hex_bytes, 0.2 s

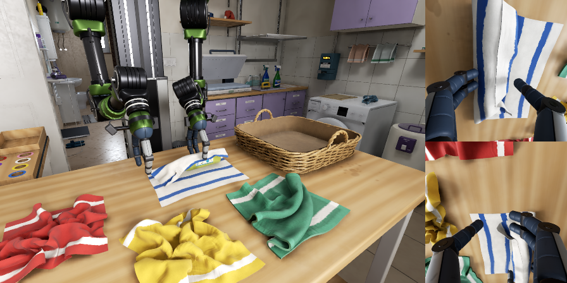R -189 286 555, 0 100 0, -50 0 87, 44, tips 0 -31 145, 12 30 147, -12 30 146. L -47 320 714, 7 99 -12, 50 -14 -85, 61, tips 0 40 145, 12 -39 147, -12 -39 147. Base. Camera 1263, 0 36 93, 100 0 0

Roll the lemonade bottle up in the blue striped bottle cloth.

800800800800800800A6A8008008008008008008008008007FE81380D800800800821800800800800800800800800800800800800
